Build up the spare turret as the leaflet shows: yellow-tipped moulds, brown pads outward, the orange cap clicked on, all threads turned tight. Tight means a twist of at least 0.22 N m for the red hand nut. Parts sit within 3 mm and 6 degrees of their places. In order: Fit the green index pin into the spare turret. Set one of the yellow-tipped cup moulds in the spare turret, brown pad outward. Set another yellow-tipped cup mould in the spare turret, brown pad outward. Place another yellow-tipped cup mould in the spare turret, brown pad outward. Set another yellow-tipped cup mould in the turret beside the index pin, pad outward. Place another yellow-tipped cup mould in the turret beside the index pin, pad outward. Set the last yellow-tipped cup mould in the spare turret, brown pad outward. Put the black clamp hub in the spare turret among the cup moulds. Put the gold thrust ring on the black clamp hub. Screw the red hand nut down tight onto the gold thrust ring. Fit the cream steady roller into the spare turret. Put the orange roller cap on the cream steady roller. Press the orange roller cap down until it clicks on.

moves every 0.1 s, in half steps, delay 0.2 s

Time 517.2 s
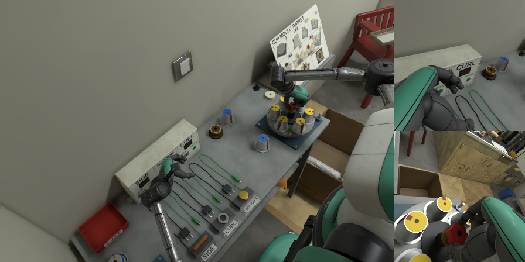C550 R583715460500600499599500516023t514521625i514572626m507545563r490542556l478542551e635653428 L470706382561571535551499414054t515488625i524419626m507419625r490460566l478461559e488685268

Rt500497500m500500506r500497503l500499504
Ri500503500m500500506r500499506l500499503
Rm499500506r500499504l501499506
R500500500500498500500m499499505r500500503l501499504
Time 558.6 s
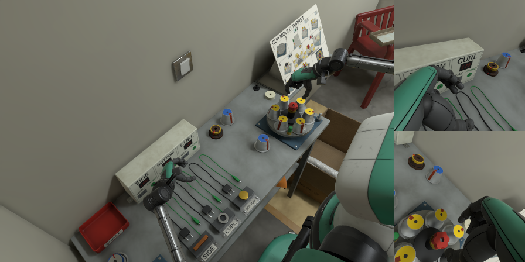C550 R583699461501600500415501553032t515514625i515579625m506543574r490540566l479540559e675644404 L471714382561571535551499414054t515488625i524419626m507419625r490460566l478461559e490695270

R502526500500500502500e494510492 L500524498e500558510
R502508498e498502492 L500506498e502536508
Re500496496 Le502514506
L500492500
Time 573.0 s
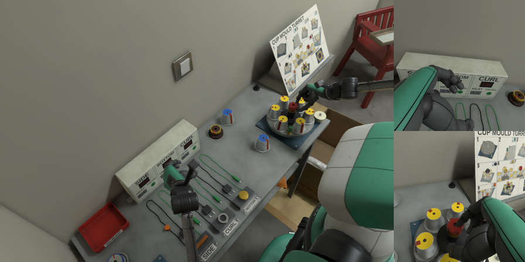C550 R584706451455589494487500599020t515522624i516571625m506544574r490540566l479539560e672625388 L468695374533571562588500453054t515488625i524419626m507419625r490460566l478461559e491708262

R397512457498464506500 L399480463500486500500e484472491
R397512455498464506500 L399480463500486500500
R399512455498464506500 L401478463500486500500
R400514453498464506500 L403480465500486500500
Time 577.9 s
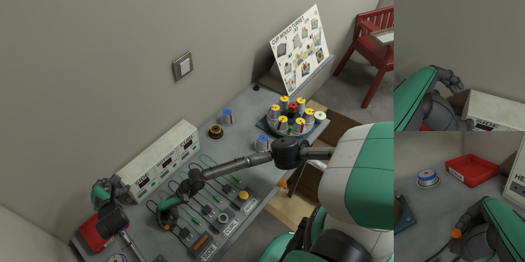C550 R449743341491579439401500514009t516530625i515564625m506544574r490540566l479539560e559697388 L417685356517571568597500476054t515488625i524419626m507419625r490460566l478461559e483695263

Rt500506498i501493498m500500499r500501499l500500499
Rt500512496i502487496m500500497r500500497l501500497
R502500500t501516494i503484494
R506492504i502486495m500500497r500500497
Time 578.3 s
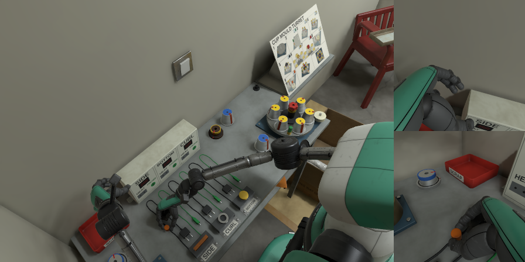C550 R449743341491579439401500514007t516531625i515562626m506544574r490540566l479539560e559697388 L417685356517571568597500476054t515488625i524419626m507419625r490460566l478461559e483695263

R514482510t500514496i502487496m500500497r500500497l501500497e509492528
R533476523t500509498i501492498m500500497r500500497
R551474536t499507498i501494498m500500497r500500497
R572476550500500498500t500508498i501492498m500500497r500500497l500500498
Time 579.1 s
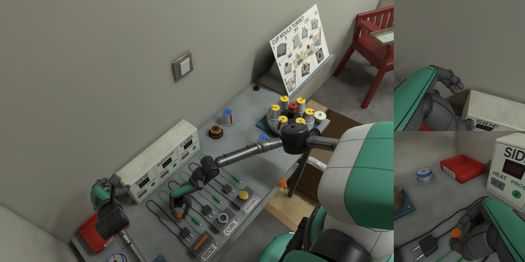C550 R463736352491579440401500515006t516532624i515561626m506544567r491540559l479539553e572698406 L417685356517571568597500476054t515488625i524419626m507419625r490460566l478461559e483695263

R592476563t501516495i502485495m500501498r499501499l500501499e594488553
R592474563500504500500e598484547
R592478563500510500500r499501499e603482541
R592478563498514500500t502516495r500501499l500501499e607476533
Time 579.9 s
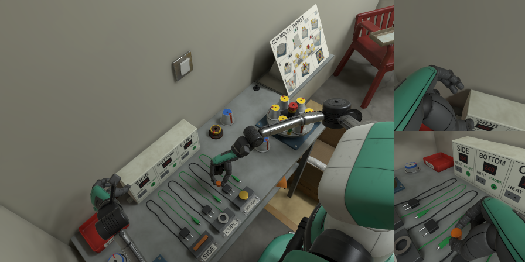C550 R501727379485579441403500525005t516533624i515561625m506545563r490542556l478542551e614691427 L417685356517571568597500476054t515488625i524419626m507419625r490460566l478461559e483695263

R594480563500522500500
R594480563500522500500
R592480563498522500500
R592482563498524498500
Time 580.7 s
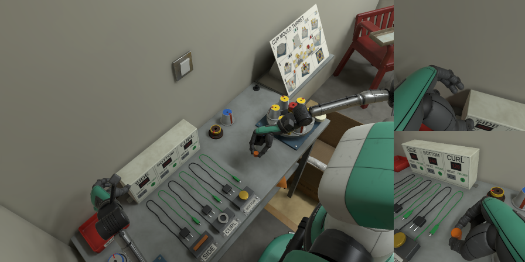C550 R539718406467579449416500555005t516533624i515561625m506545563r490543555l478542551e659662419 L417685356517571568597500476054t515488625i524419626m507419625r490460566l478461559e483695263

R592482561500526500500e556444420
R592484561500526500500e551464418
R592484561500526500500
R592486561498524500500
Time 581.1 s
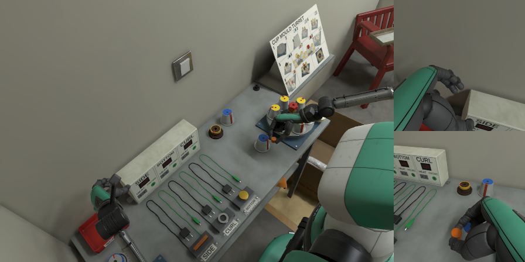C550 R558715419457579457428500570005t516533624i515561625m506545563r490543555l478542551e672646403 L417685356517571568597500476054t515488625i524419626m507419625r490460566l478461559e483695263

R592486561498524500500t501514496i503486495
R592488561500526500500t501512497i502488496
R592490561500526500500t501511497i502489497
R592490561500524500500t500507498i500493498
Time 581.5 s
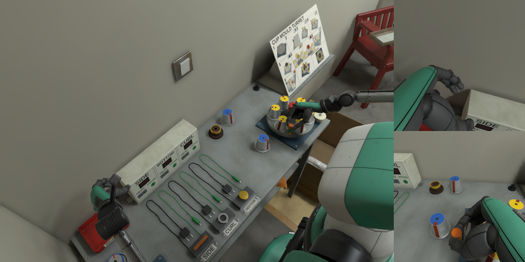C550 R577712432450579465443500582005t516533624i515561625m506545563r490543555l478542551e682645386 L417685356517571568597500476054t515488625i524419626m507419625r490460566l478461559e483695263

R592490561500524498500r500500501
R592494561500524498500m500500501l500500501
R588498561500524500500r500499501
R582502557500524500500
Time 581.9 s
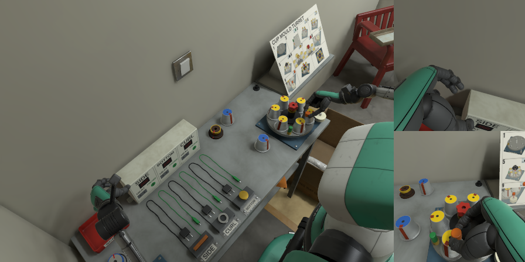C550 R597710446444579475459499591006t516532624i515561626m506545563r490543556l478542551e687648375 L417685356517571568597500476054t515488625i524419626m507419625r490460566l478461559e483695263

R572508548500520500500
R549518532500516500500
R529530519500512500500
R512546510
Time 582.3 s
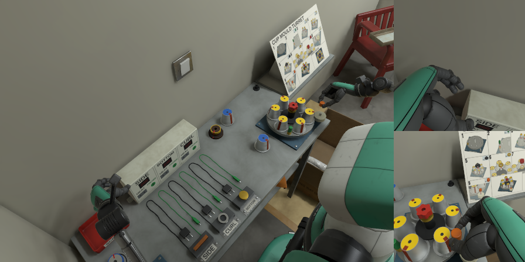C550 R614710458441579484474500597006t516532624i515561626m507545564r490542557l478542552e688651371 L417685356517571568597500476054t515488625i524419626m507419625r490460566l478461559e483695263

R502558504502502498500
R500554500
R500540500
R500520500
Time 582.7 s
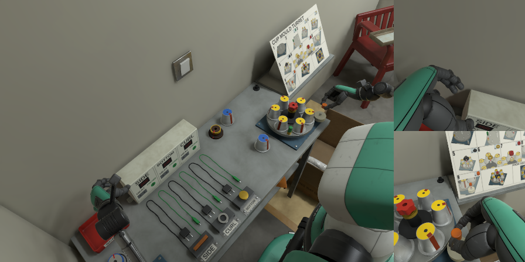C550 R618719461440579488479499598006t516532624i515561626m507545564r490542557l478542552e688654372 L417685356517571568597500476054t515488625i524419626m507419625r490460566l478461559e483695263

R500506500
hold
hold
R500502500
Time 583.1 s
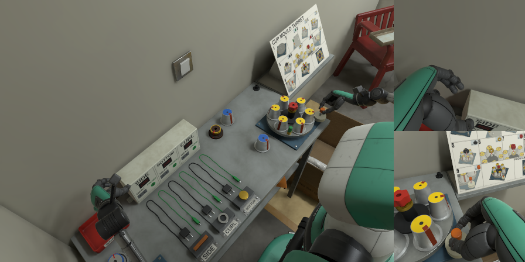C550 R618725461440579488480499598006t516532624i515561626m507545564r490542557l478542552e688656374 L417685356517571568597500476054t515488625i524419626m507419625r490460566l478461559e483695263

R500506500
R500510500498500500500
R500510500
R500510500
R500510500
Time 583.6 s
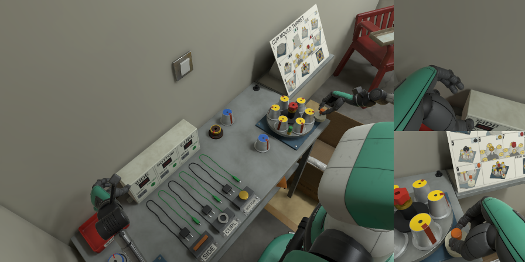C550 R618726461440579488480500598006t516532624i515561626m507545564r490542557l478542552e688657374 L417685356517571568597500476054t515488625i524419626m507419625r490460566l478461559e483695263

R500508500
R500508500
R500508500
R500508500
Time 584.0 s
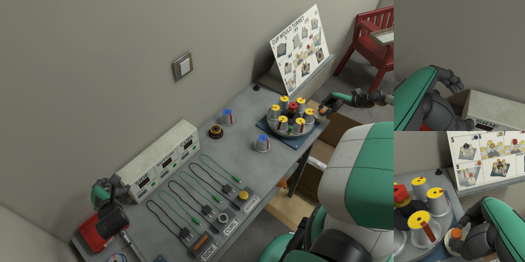C550 R618728461440579488480500598006t516532624i515561626m507545564r490542557l478542552e688658375 L417685356517571568597500476054t515488625i524419626m507419625r490460566l478461559e483695263

R500510500t501508498i501492497
R500508498t501507498i501492498
R500506498
hold
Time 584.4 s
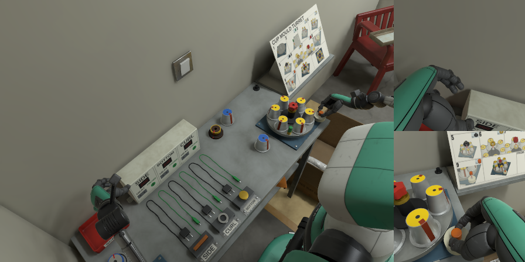C550 R618730461440579488480500598006t516532624i515561625m507545564r490542557l478542552e688659375 L417685356517571568597500476054t515488625i524419626m507419625r490460566l478461559e483695263

hold
hold
Rt500503499i500496499
Rt500499500i500499500
R500498500i500501500
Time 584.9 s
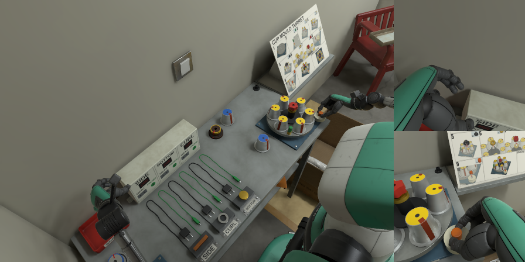C550 R618731461440579488480500598006t516533624i515562626m507545564r490542557l478542552e688659376 L417685356517571568597500476054t515488625i524419626m507419625r490460566l478461559e483695263

Rt500499500i500502500
Rt500498500i500502500
Rt500497500i499503500
Rt500492500i500508499m500500502r500499502l501498502
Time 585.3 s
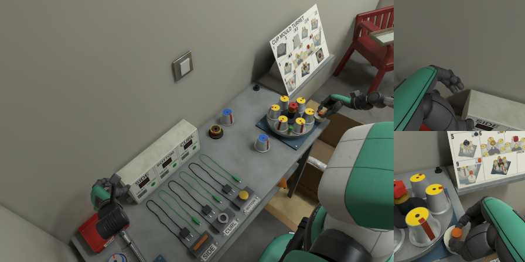C550 R618731461440579488480500598009t516531624i515564626m507545564r490542557l478542552e688659376 L417685356517571568597500476054t515488625i524419626m507419625r490460566l478461559e483695263

Ri500507499m500497505r500497504l500499503
Rt499495500i500504500m500498505r500498506l501498505
Ri500501500m500500506r500500504l500500503
Rm500501505r500499503l500500503
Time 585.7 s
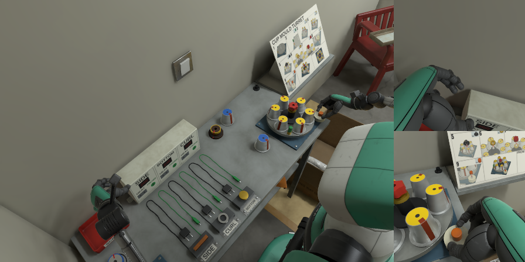C550 R618731461440579488480500598018t516524624i515571625m507543567r490540560l478540554e688659376 L417685356517571568597500476054t515488625i524419626m507419625r490460566l478461559e483695263

Rm500500502r500500502l500500502
R502494500m500500502r500500502
R502488500m500500502r500500502l500500501
R500482500r500500502l500500501
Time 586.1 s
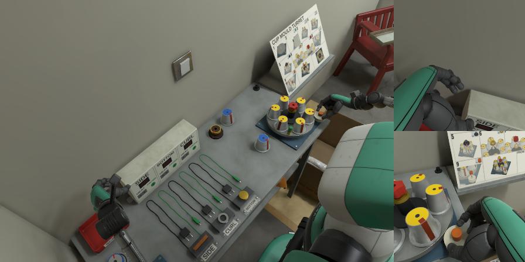C550 R618731461440579488480500598020t515523624i515571625m507543572r490540564l478540558e688659376 L417685356517571568597500476054t515488625i524419626m507419625r490460566l478461559e483695263

R498478504
R496480514l501499501
R493488526
R491498530
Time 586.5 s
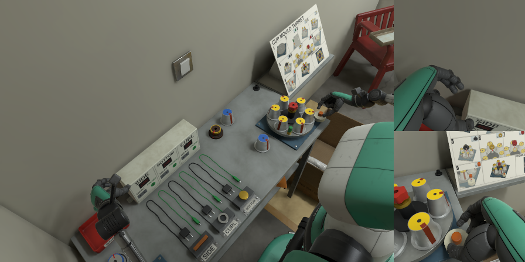C550 R617727462440579488480500598020t515523624i515572625m507543574r490540566l478540559e688657375 L417685356517571568597500476054t515488625i524419626m507419625r490460566l478461559e483695263

R491504524
R495510516
R498514506
R500516500t499500500
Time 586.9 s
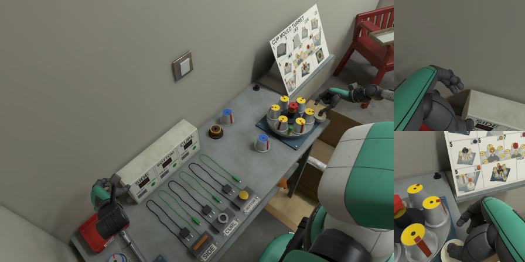C550 R616726467440579487479500598020t515523624i515572625m507543574r490540566l479539560e687658380 L417685356517571568597500476054t515488625i524419626m507419625r490460566l478461559e483695263

R498520498500500500500
R498522500t495500500
R496526500
R494528498t491500500
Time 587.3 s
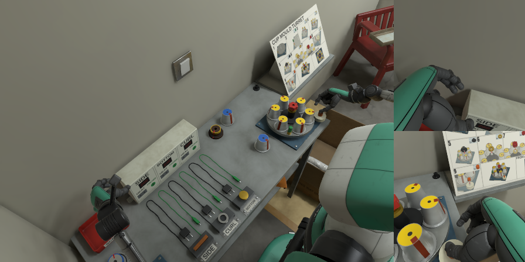C550 R616728468440579488480500598020t520523624i515572625m507543574r490540566l479539560e686659381 L417685355517571568597501476054t515488625i524419626m507419625r490460566l478461559e483695263

R494532498t489500500
R492536498t487500500
R492540498t485499501
R490540498t483499501
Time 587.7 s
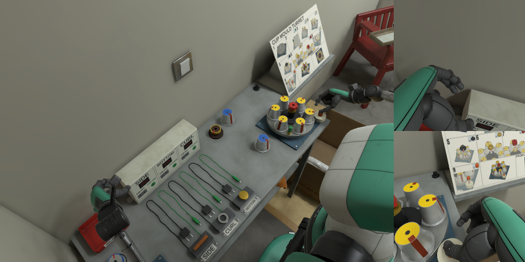C550 R617729468439578487480501598020t524523623i515572625m507543574r490540566l479539560e686660381 L417685355517571568597501476054t515488625i524419626m507419625r490460566l478461559e483695263

Rt482499501
R488538498t480498501
Rt477498500
Rt475497499
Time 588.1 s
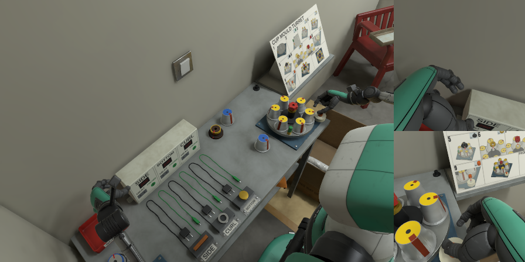C550 R615730468439578486480501598019t526524624i515572625m507543574r490540566l479539560e686661382 L417685355517571568597500476054t515488625i524419626m507419625r490460566l478461559e483695262

Rt474497498
Rt473497498
R508514500t471496498
R504502500t471496497
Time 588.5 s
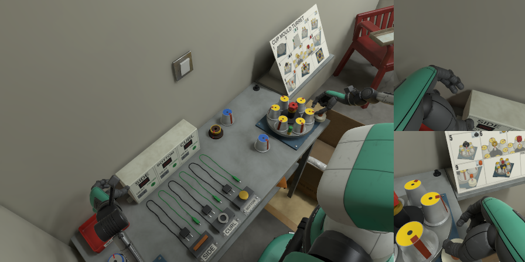C550 R614731468439578487480501598018t525524625i515572625m507543574r490540566l479539560e686661383 L417685355517571568597500476054t515488625i524419626m507419625r490460566l478461559e482695262

R504492500t471490496i500505500
R510482500t473485495i500508500
R524464499504498496500t475484495
R536444493504496494500t479484496
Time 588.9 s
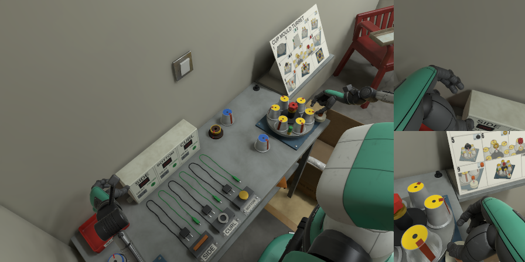C550 R612729468440579487480501598021t514523624i515574625m507543574r490540566l479539560e685659383 L416686355517571568597500476054t515488625i524419626m507419625r490460566l478461559e483695262

R544426489504494492500t484489496
R540410485502492492500t512501503e507466456
R544404485502494490500t519506504
R543402483502494490500t518508503
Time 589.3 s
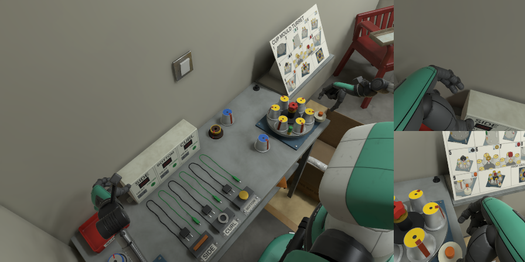C550 R620716466444582487478500598040t493506620i515579625m507543574r490540566l479539560e687654377 L418685356517571568597501476054t515488625i524419626m507419625r490460566l478461559e483695263

R544410485502494492500t510505501
R540422487502494494500
R532438489502496496500
R524456493500496496500t501501500
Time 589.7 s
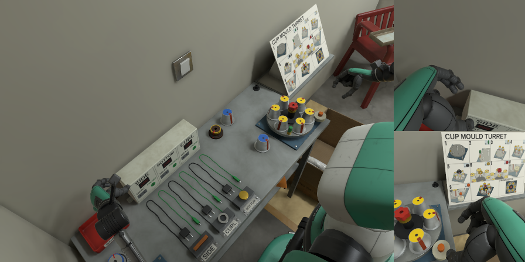C550 R629697463450586487474500597033t513513624i515579625m507543574r490540566l479539560e688647368 L417685356517571568597500476054t515488625i524419626m507419625r490460566l478461559e483695263

R514474498500498498500
R504490500
hold
R500500500
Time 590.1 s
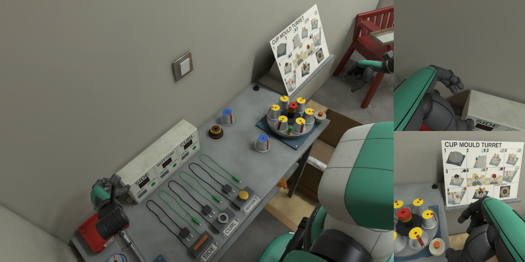C550 R633689462452587486472500596032t515514624i515579625m507543574r490540566l479539560e688646365 L417685356517571568597500476054t515488625i524419626m507419625r490460566l478461559e483695263

hold
hold
hold
hold
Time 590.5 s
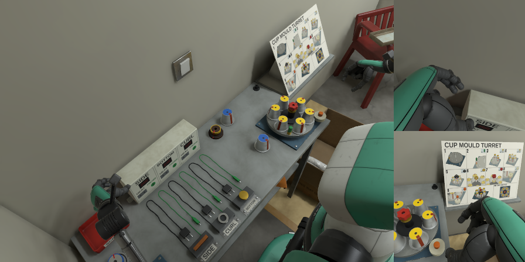C550 R633689462452587486472500596032t515515624i515579625m507543574r490540566l479539560e688646364 L417685356517571568597500476054t515488625i524419626m507419625r490460566l478461559e483695263

hold
hold
hold
hold
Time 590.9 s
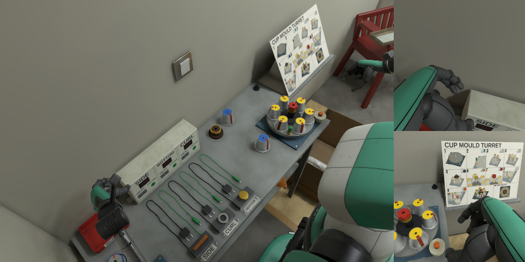C550 R633689462452587486472500596032t515515624i515579625m507543574r490540566l479539560e688646364 L417685356517571568597500476054t515488625i524419626m507419625r490460566l478461559e483695263

done
